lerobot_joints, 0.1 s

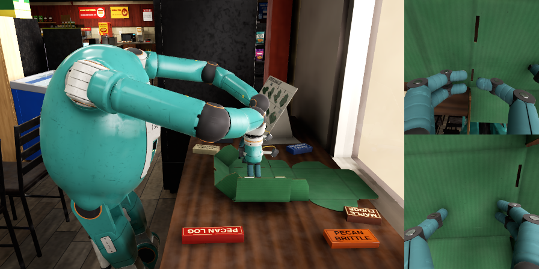R joints 78 33 -77 84 -103 80 -22, 469 -62 18, 1 -1 -100, -1 -100 1, 86, tips 0 -52 145, 12 52 146, -12 50 146. L joints 82 38 -83 77 -83 82 -35, 454 106 32, -23 0 -97, 1 -100 0, 13, tips 0 16 129, 12 -15 130, -12 -15 130. Torso joints 485. Base. Camera 323 -1041 527, -2 95 -32, 100 2 -1
{"right_j1.pos": 77.5, "right_j2.pos": 33.4, "right_j3.pos": -76.8, "right_j4.pos": 84.4, "right_j5.pos": -103.2, "right_j6.pos": 79.9, "right_j7.pos": -22.4, "right_grip.pos": 68, "right_thumb_x.pos": 0.0, "right_thumb_y.pos": -52.0, "right_thumb_z.pos": 145.3, "right_index_x.pos": 11.5, "right_index_y.pos": 51.9, "right_index_z.pos": 146.3, "right_middle_x.pos": -11.5, "right_middle_y.pos": 50.0, "right_middle_z.pos": 146.2, "left_j1.pos": 82.3, "left_j2.pos": 37.6, "left_j3.pos": -83.3, "left_j4.pos": 77.5, "left_j5.pos": -83.2, "left_j6.pos": 81.6, "left_j7.pos": -34.8, "left_grip.pos": 11, "left_thumb_x.pos": 0.0, "left_thumb_y.pos": 15.6, "left_thumb_z.pos": 128.8, "left_index_x.pos": 11.5, "left_index_y.pos": -14.8, "left_index_z.pos": 130.2, "left_middle_x.pos": -11.5, "left_middle_y.pos": -14.9, "left_middle_z.pos": 130.0, "t1.pos": 485.2, "forward.pos": 0.0, "left.pos": 0.0, "turn_left.pos": 0.0}

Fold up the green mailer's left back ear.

{"right_j1.pos": 76.6, "right_j2.pos": 32.9, "right_j3.pos": -77.7, "right_j4.pos": 83.5, "right_j5.pos": -104.2, "right_j6.pos": 78.7, "right_j7.pos": -22.8, "right_grip.pos": 56, "right_thumb_x.pos": 0.0, "right_thumb_y.pos": -51.1, "right_thumb_z.pos": 146.1, "right_index_x.pos": 11.5, "right_index_y.pos": 49.4, "right_index_z.pos": 146.3, "right_middle_x.pos": -11.5, "right_middle_y.pos": 42.2, "right_middle_z.pos": 147.5, "left_j1.pos": 83.1, "left_j2.pos": 37.5, "left_j3.pos": -83.1, "left_j4.pos": 75.5, "left_j5.pos": -85.7, "left_j6.pos": 79.4, "left_j7.pos": -35.8, "left_grip.pos": 21, "left_thumb_x.pos": 0.0, "left_thumb_y.pos": 22.7, "left_thumb_z.pos": 129.6, "left_index_x.pos": 11.5, "left_index_y.pos": -21.1, "left_index_z.pos": 130.7, "left_middle_x.pos": -11.5, "left_middle_y.pos": -21.2, "left_middle_z.pos": 130.4, "t1.pos": 483.8, "forward.pos": 0.0, "left.pos": 0.0, "turn_left.pos": 0.0}
